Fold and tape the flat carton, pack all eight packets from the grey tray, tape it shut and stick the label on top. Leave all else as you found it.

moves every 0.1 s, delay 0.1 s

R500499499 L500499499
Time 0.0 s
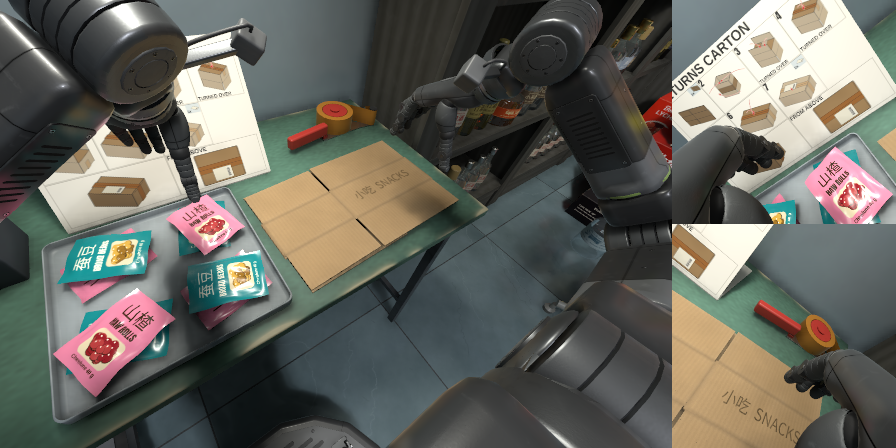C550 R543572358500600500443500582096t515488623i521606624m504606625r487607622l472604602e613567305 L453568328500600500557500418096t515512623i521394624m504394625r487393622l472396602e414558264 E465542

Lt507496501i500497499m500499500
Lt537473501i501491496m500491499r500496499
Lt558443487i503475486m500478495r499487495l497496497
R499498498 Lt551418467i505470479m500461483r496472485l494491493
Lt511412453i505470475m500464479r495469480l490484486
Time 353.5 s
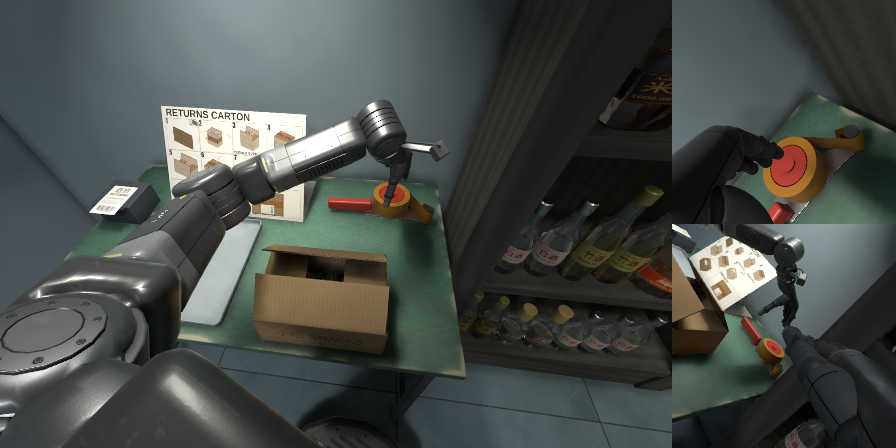C548 R603585269483594529452466581028t556604574i526641600m504653602r483642601l460623585e618546160 L533617385499600492457493410096t515512623i521394624m504393625r488393622l473397603e450579340 E531546

L485523532492489504500e512483505
L482515532494488503500e512485504
L480511531496488502500e510485504
L480506529499489501500e507485504
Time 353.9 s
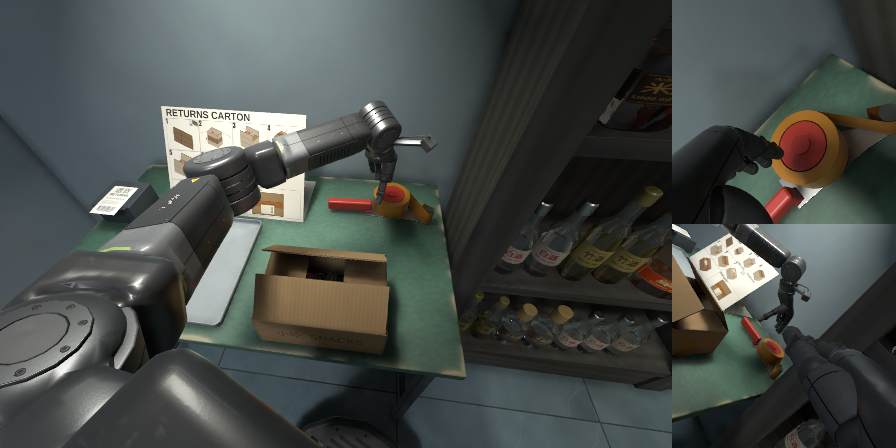C548 R603585269483594529452466581028t556604574i526641600m504653602r483642601l460623585e618546160 L526626398496598481473480406096t515512623i521394624m504393625r488393622l473397603e455572342 E531546

L481502525500490501500e506487503
L484499520500492501500e506490502
L488498515500494500500e504493501
L492498509501497500500e502496501
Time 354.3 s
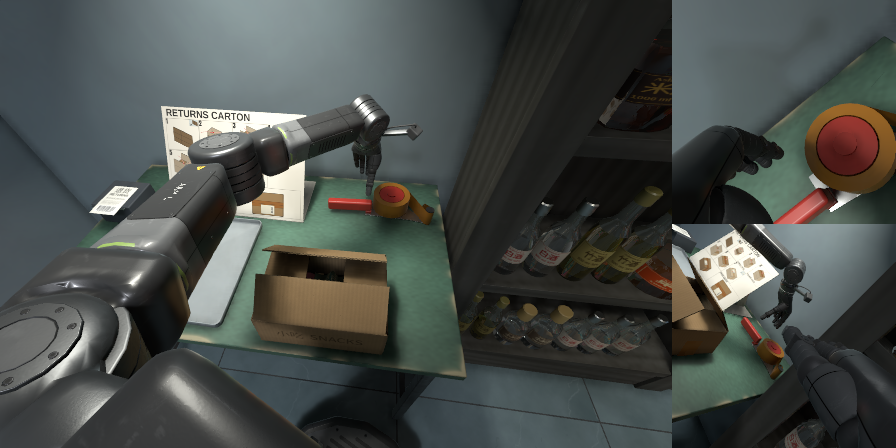C548 R603585269483594529452466581028t556604574i526641600m504653602r483642601l460623585e618546160 L520627406497598479485479403096t515512623i521394624m504393625r488393622l473397603e457568342 E531546

hold
hold
L499500499500499500500
hold
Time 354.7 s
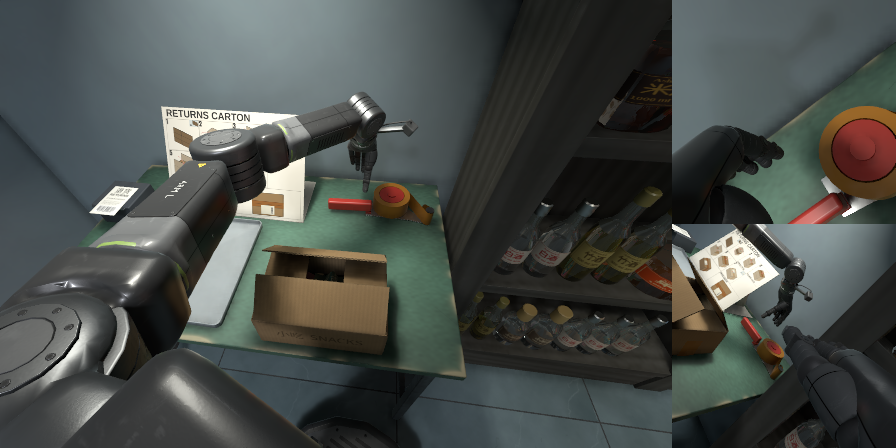C548 R603585269483594529452466581028t556604574i526641600m504653602r483642601l460623585e618546160 L519627409497598480488479403096t515512623i521394624m504393625r488393622l473397603e457567343 E531546

hold
L499504500t500495501i500505501m500506500r500506500l500505503
L499509499t500489501i500511501m500511500r500511500l500509505
L499513499t500488501i500512501m500512500r500511500l500510505
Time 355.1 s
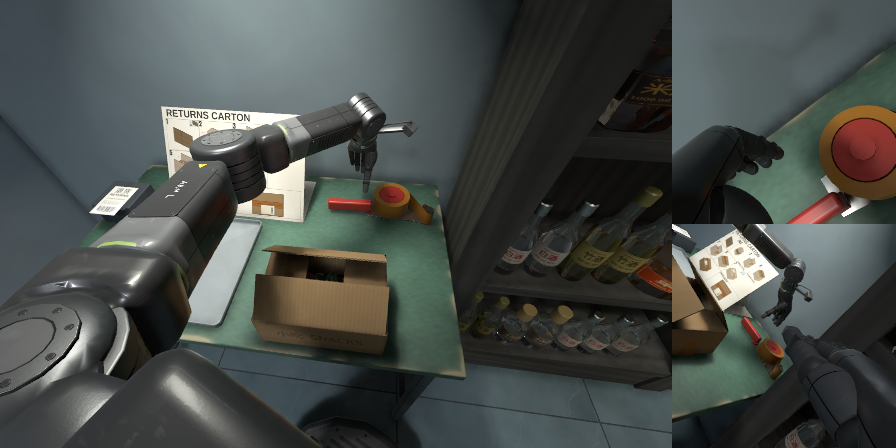C548 R603585269483594529452466581029t556604574i526641600m504653602r482643601l460623585e618546160 L519628409497598479488479403096t515511623i521396625m504395625r488394622l473398603e458568343 E531546

L500513499t500487500i500512500m500512500r500511500l500510504
L500513499t499488500i500511500m500512500r500511500l500509502
L499512500t499487500i500511500m500512500r500511500l500510501
L498513500t500488500i500511500m500512500r500511500l500505500
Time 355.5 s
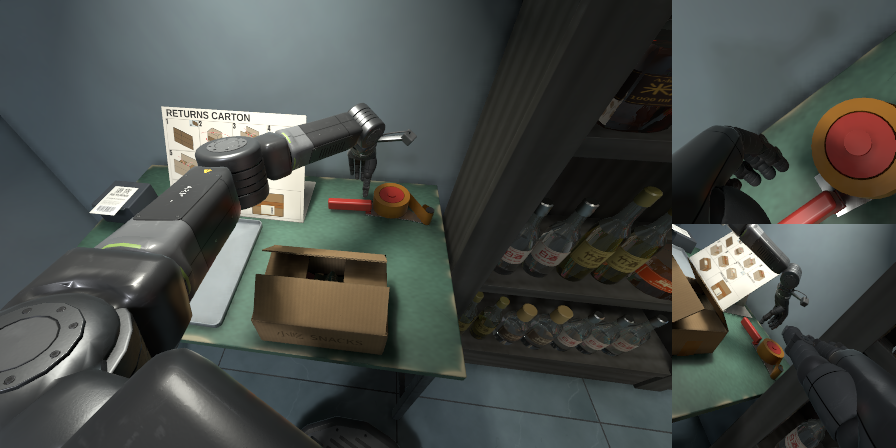C548 R603585269483594529452466581029t556604574i526641600m504653602r482643601l460623585e618546160 L519634409497598479488479403069t515495624i521412626m504410625r488409622l473411609e459571342 E531546

Ri500500499 L499513499t500495500i500504500m500505500r500505500l500505500
L500513499t500497500i500504500m500505500r500505500l500504500
L499512499t500501500m500501500r500504500
Ri500501499 L499513499500499500500t500495500i500504500m500502500r500503500
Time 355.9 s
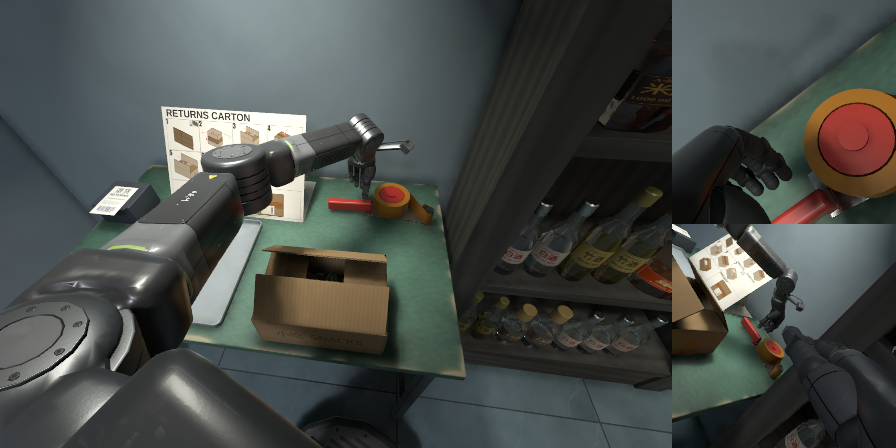C548 R603585269483594529452466581027t556604574i526639602m504653602r482643601l460623585e618546160 L519640409497598479489479403049t515485624i521421626m504421625r488420622l473420609e460574341 E531546

Ri501504495 L499515499t500497500i500502500m500502500r500503500l500501500
L499517500t500496500i500503500
L499520500t500499500i500500499
Ri500503496 L499524500t500501500i500500499
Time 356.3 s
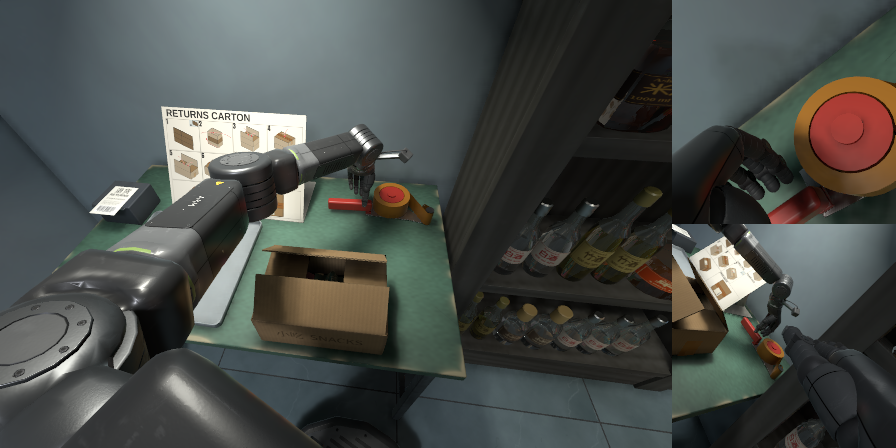C548 R603585269483594529452466581028t556604574i527640601m504653602r482643601l460623585e618546160 L519646408497598479489479403044t515482624i521424626m504423625r488423622l472421609e462576340 E531546

L499524500t500501500i500499500
L499516500
hold
hold
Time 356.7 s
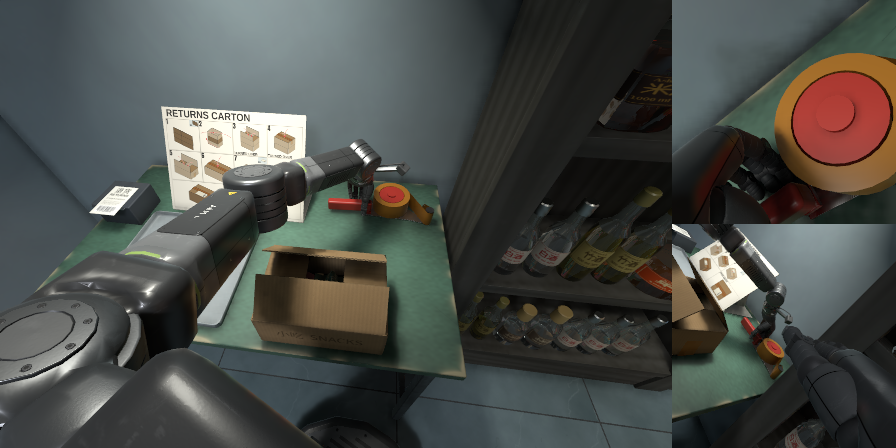C548 R603585269483594529452466581028t556604574i526640601m504653602r482643600l460623585e618546160 L519655409498598479489479403044t515483624i521425625m504424625r488423622l472421609e466580338 E531546

hold
hold
Lt500495500i500504500m500505500r500506500l500505500
hold
Lt500495500i500505500m500505500r500506500l500505500
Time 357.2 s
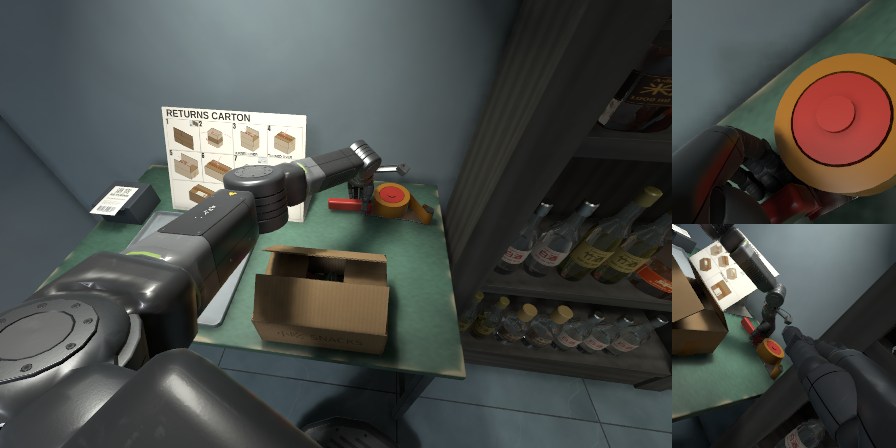C548 R603585269483594529452466581028t556604574i526640601m504653602r482643600l460623585e618546160 L519655409498598480489479403042t515482624i521425625m504425625r488425622l472422609e466580338 E531546

Lt500496500i500504500m500505500r500506500l500505500
Lt500496500i500504500m500505500r500506500l500505500
Lt500496500i500504500m500505500r500506500l500505500
Lt500495500i500504500m500505500r500506500l500505500
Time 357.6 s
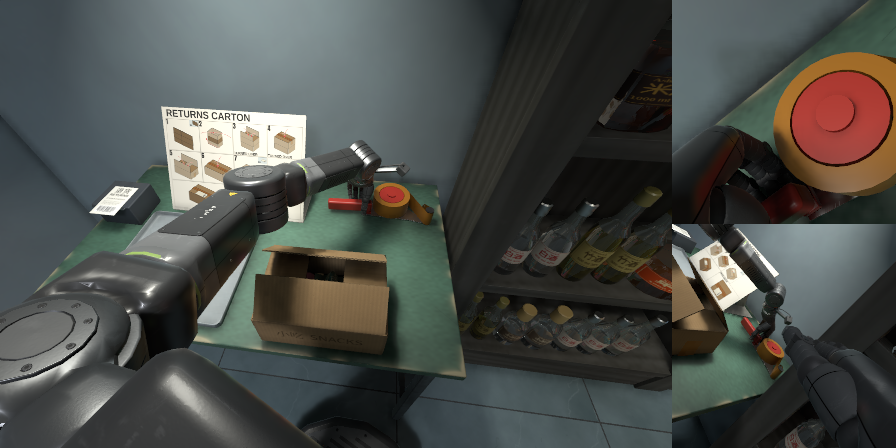C548 R603585269482594529452466581028t556604574i526640601m504653602r482643600l460623585e618546160 L519655409497598479489479403029t515476624i521432625m504432625r488434622l472430609e466581338 E531546

Lt500495500i500504500m500505500r500506500l500505500
Lt500495500i500504500m500505500r500501499l500505500
Lt499500500i500504500m500505500l500505500
Li500504500m500500499l500505500
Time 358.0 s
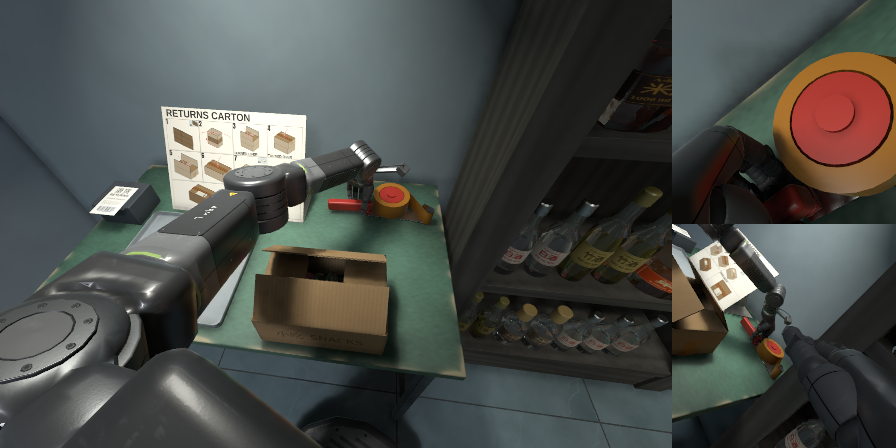C548 R603585269482594529452466581028t556604574i526640601m504653602r482643600l460623585e618546160 L519655409497598479489479403021t515472625i521436625m504437626r488438622l472435609e466581338 E531546

Lt501490497i500504499m500503498r500501500
Rr500503497 Lt503472490i500511496m500507497r500502500
Lt505458480i499519492m500511495r500504499
Lt506457478i499522491m500513495r500505498
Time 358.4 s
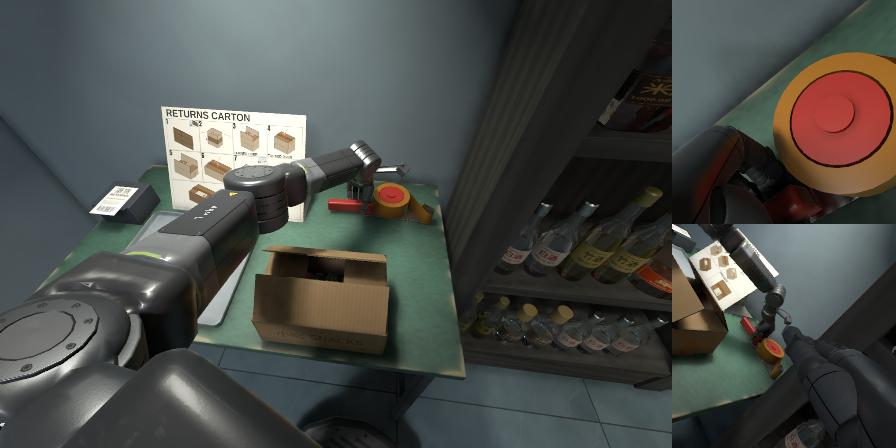C548 R603585269483594529452466581028t556604574i526640601m504653602r482643600l460623585e618546160 L519655408497598479489479403018t515471624i521437625m504438625r488438621l472440609e466581338 E531546

Rr500501498
Rr500500499 Lr501505498
Rr500499500 Lt505459479
hold
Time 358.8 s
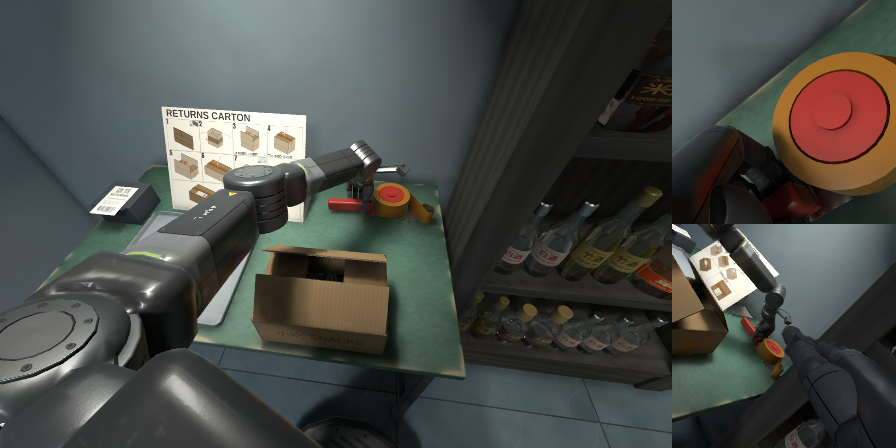C548 R603585269483594529452466581028t556604574i526640601m504653602r482645597l460623585e618546160 L519655409497598480489479403016t515469624i521437625m504438625r488439621l472440609e466581338 E531546

L499499500
L499494500501501503500
L499489500502504506500
L499482500504507510500
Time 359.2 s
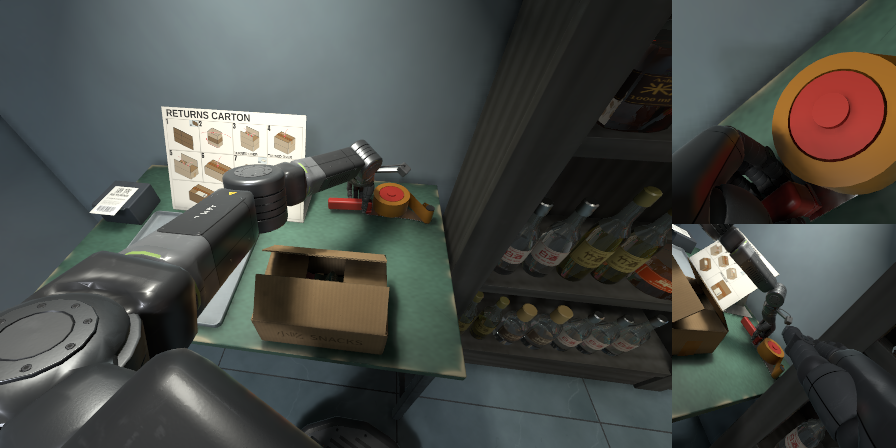C548 R603585269483594529452466581028t556604574i526640601m504653602r482644597l460623585e618546160 L519654408495598481488480403016t515468624i521437625m504437626r488439621l472440609e466580338 E531546

L499478500505510512500t505460479i499523490m501514494e501485505
L499477501505512511500e499485505
L499480501505514510500t503463481i499526489m501516493e495487504
L498482501505516509500
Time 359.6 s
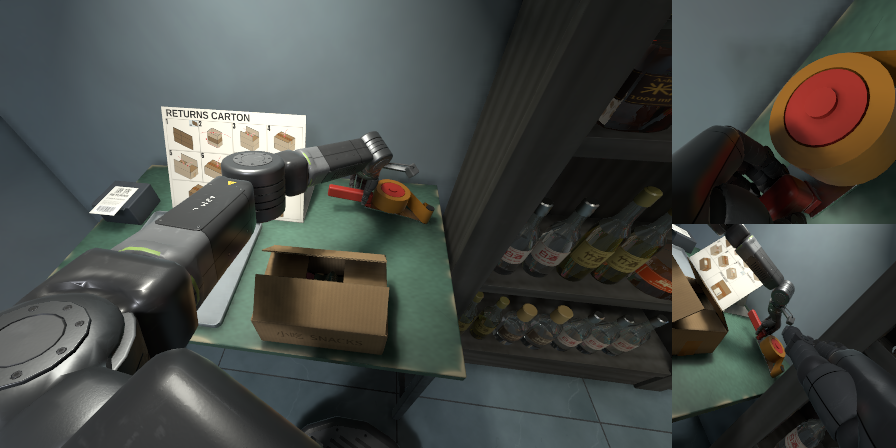C548 R603585269482594529452466581028t556604574i526640601m504653602r482644597l460623585e618546160 L518645409475596490474484405015t518466623i519434626m504437626r488439621l472440609e465574340 E531546

L499484501506517508500t501465482i501528488
L499483501506517507500
L499485500506516507500
L499484500507516507500
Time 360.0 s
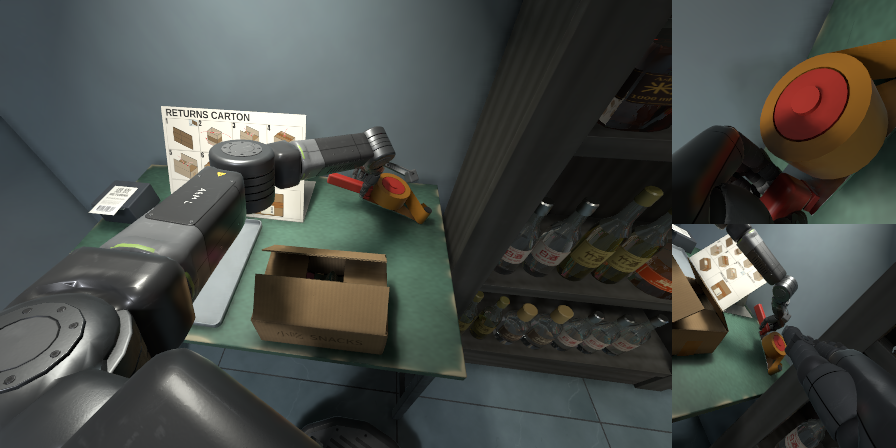C548 R603585269482594529452466581028t556604574i526640601m504653602r482644597l460623585e618546160 L517640410465594503457487411014t519465623i515435626m503438626r488442620l472440609e462572341 E531546

L498484500508516507500t499465482i505529487m502515492r500501500
L498484500508516507500
L498484500508515507500t498465482i504529487
L499483500509515507500
